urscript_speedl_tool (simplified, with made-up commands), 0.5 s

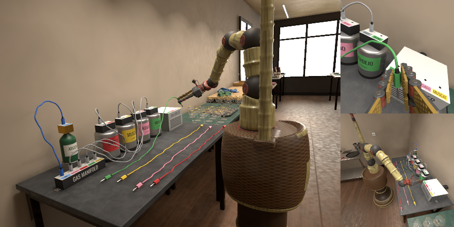R 61 261 1693, -87 45 20, 7 -28 96, 16. Base. Camera 1265, -1 21 98, 100 6 0

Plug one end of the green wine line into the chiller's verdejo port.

speedl(in_tool([0.103, 0.037, 0.141, -0.61, 0.66, 0.63]), a=5)
rq_move(255)
set_base([0.000, 0.000, 0.000])
